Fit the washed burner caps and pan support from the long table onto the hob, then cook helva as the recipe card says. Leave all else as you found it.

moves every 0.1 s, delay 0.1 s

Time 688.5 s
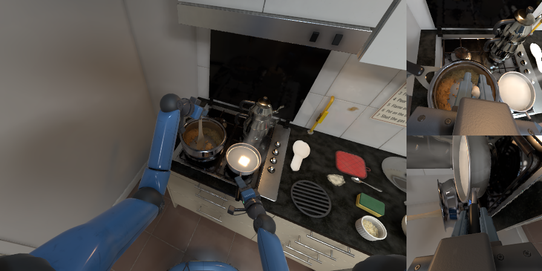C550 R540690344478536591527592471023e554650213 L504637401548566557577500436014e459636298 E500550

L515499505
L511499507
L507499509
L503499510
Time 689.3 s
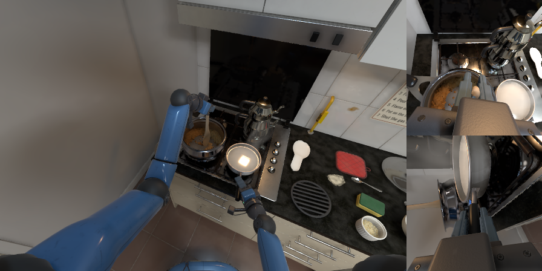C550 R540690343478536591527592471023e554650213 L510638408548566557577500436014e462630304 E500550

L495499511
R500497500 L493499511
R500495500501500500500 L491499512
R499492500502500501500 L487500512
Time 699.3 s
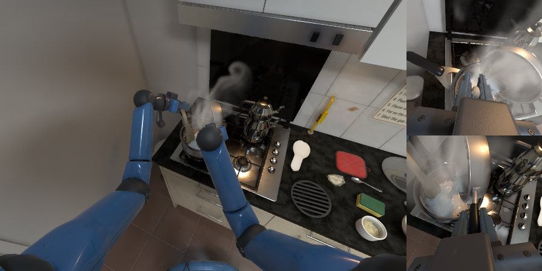C550 R513643372519569569593464511023e535647274 L481637411557559557576488436014e447632303 E500550

R488500496505494483500
R489501495505494483500
R490501496505495484500
R493501497503497490500
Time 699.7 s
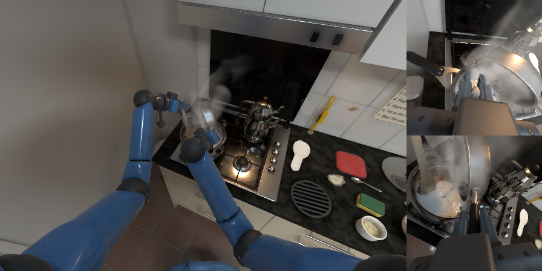C550 R508644370530558576579440515023e533648270 L481637411557559557576488436014e447632303 E500550

hold
hold
hold
hold
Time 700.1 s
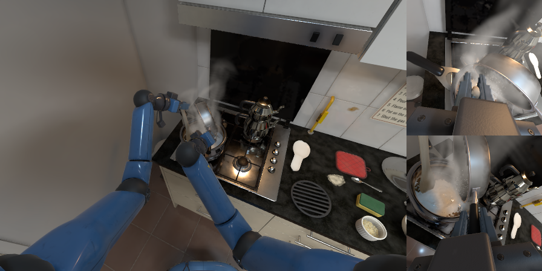C550 R507644370530557576577438515023e533648270 L481637411557559557576488436014e447632303 E500550

hold
hold
hold
hold
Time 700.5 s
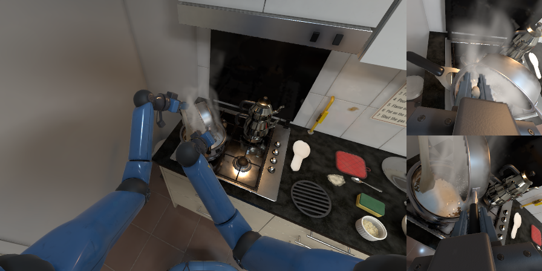C550 R507644370530557576577439515023e533648270 L481637411557559557576488436014e447632303 E500550

hold
hold
hold
hold
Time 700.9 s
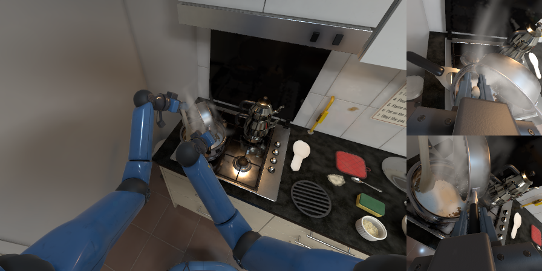C550 R507644370530557576577439515023e533648270 L481637411557559557576488436014e447632303 E500550

R501497498500502507500
R502495497499504514500
R504494496499505517500
R505495495499505517500
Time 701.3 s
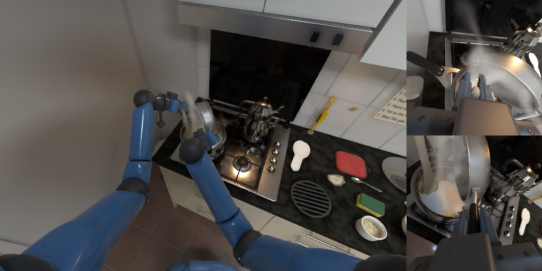C550 R508643369524564573587453513023e534648271 L481637411557559557576488436014e447632303 E500550

R507496495499504517500
R509497494499504517500
R510498493500505517500
R511499492500506517500
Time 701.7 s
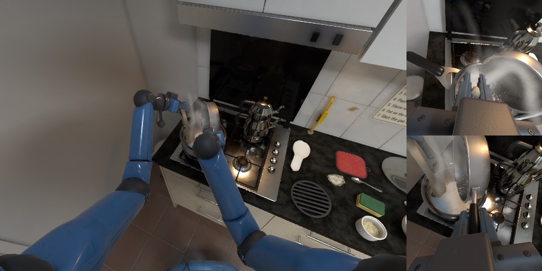C550 R512642366510570570597478507023e538649270 L481637411557559557576488436014e447632303 E500550

R513499490500506517500
R515500488500507516500
R516500486500509516500
R517500485501510515500 L502499498500500501500
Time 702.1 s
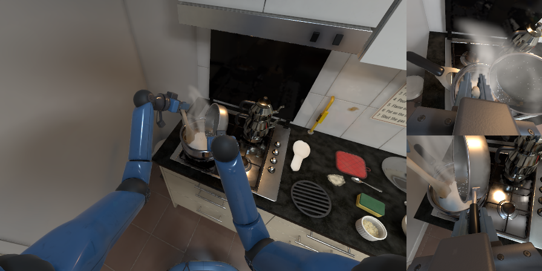C550 R518642361500573569600504496023e543651266 L481637411557559557576488436014e447632303 E500550

R518501484502510515500 L509499493500500504500
R518501484502510515500 L516499486501500507500
R518501485502510515500 L521499483501500509500
R518501485503510515500 L523500482501501509500
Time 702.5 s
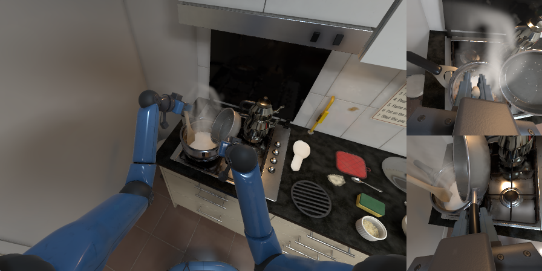C550 R526643355494571570595527481023e549654256 L487637406551564558577496436014e451634301 E500550

R517502486503510515500 L527500476
R516504487504510515500 L531500471500500501500
R517507487504509515500 L533500474
R518510486504509515500 L534499480
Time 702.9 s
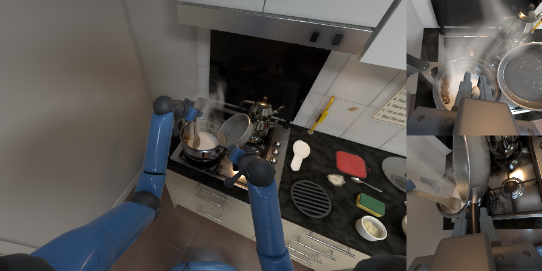C550 R534646348487565575580552469023e554655243 L502637395548566558577500436014e457639294 E500550

R518513487505510515500 L535499489
R517517488506510515500 L534500497
R515520489506509515500 L531500506
R512521491506508514500 L527500513
